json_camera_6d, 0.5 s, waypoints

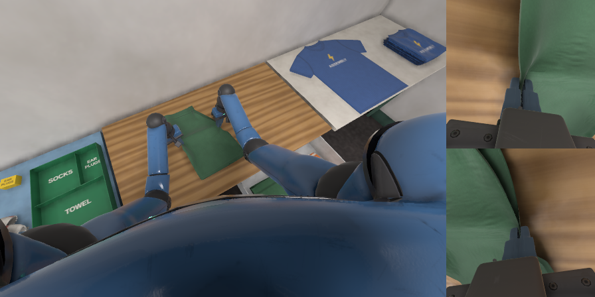R -26 -141 907, -18 51 84, 85 -35 40, 3. L -232 -34 854, 18 33 93, 85 -53 3, 7. Base. Camera 973, 0 -43 -90
{"right": {"position": [-0.026, -0.141, 0.907], "rotation": [-0.501, -0.783, 0.370, 0.846, -0.352, 0.400], "gripper": 0.003}, "left": {"position": [-0.232, -0.034, 0.854], "rotation": [-0.502, -0.778, 0.378, 0.846, -0.533, 0.025], "gripper": 0.007}, "base": [0.000, 0.000, 0.000]}

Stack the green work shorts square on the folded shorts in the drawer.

{"right": {"position": [-0.027, -0.140, 0.906], "rotation": [-0.500, -0.782, 0.372, 0.847, -0.352, 0.398], "gripper": 0.000}, "left": {"position": [-0.234, -0.034, 0.853], "rotation": [-0.501, -0.778, 0.379, 0.846, -0.533, 0.026], "gripper": 0.005}, "base": [0.000, 0.000, 0.000]}
